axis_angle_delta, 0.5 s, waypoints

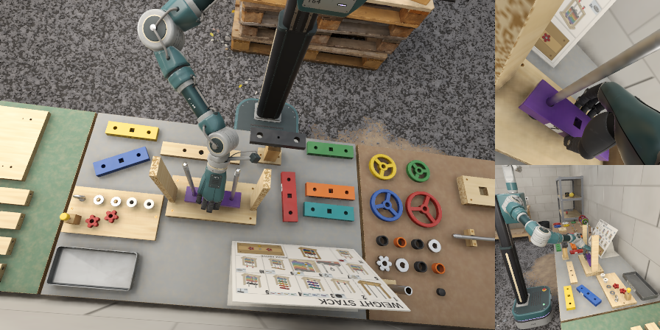R 592 -239 67, 4 -14 -99, 100 -1 4, 43, tips 14 18 124, 21 76 126, 4 76 126, -12 77 122, -28 71 110. Base. Camera 792 -202 933, -35 7 -93, -8 99 10

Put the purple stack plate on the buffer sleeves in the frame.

position: 0.0 0.0 -0.1; rotation: -0.05 0.65 -0.76 0.3; gripper: 5.8; thumb: 0.1 -0.9 0.0; index: 0.0 0.8 0.0; middle: 0.0 0.8 0.0; ring: 0.0 0.8 0.0; little: 0.0 1.1 0.0
base: 0.0 0.0 0.0
